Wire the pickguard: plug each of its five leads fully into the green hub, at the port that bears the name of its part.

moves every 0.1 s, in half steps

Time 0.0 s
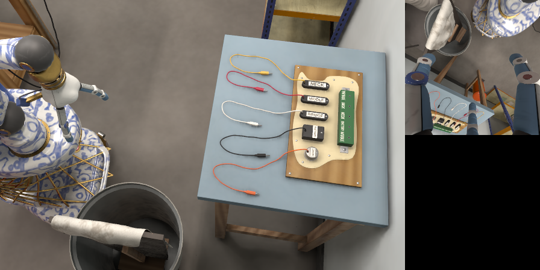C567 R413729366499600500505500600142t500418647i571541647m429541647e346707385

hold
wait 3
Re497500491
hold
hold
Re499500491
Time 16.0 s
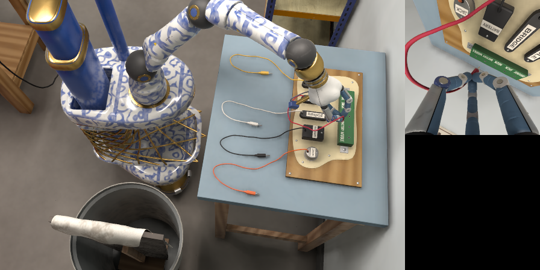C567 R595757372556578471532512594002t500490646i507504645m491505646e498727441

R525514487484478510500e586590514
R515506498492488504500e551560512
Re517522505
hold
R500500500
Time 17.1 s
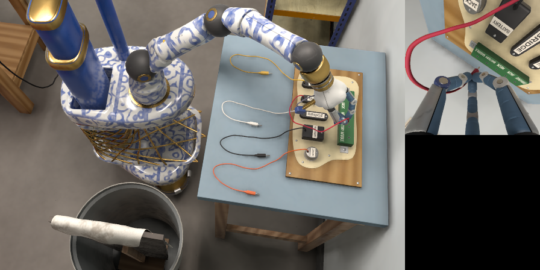C567 R597758372555578471525518595002t500490646i507504645m491505646e509740443

R506500514500498500500 B500501493
R507500519500496500500 B500501492
R507498523500496500500 B500500490
R509498524500496500500 B500500489
R513500527500494500500 B500501487
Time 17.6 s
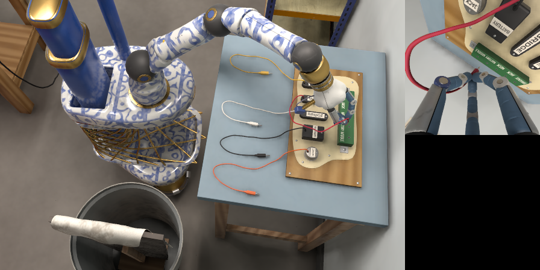C567 R597758371555578471525518595002t500490646i507504645m491505646e509740443

R513500531500494500500 B500501486
R513500533500494500500 B500501485
R514500536500494500500 B500501484
R515500540500492500500 B500501482
R516500543500492500500 B500500481
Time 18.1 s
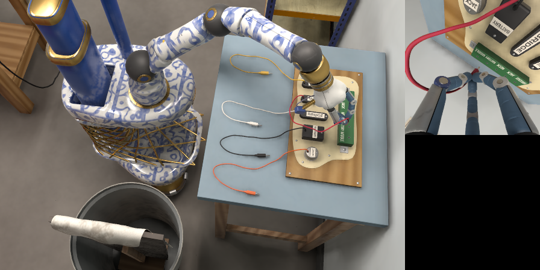C567 R597758372555578471525518595002t500490646i507504645m491505646e509739443

R516498543500492500500 B500501480
R517500545500492500500 B500501480
R519500548500492500500 B500501479
R521500548500492500500 B500501478
R520500550500490500500 B500501477
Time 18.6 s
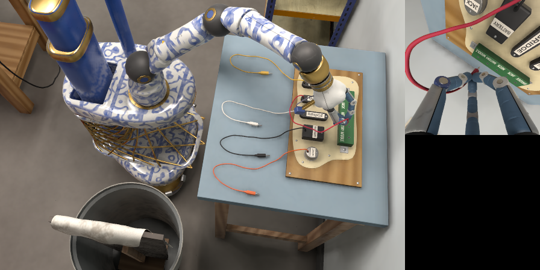C567 R597758371555578470525519595002t500490646i507504645m491505646e509739443

R521500553500490500500 B500501477
R520498550502490501500 B500501476
R521500553502490501500e500506521 B500501476
R521500555500490500500 B500501476
R523500555500490500500 B500501476
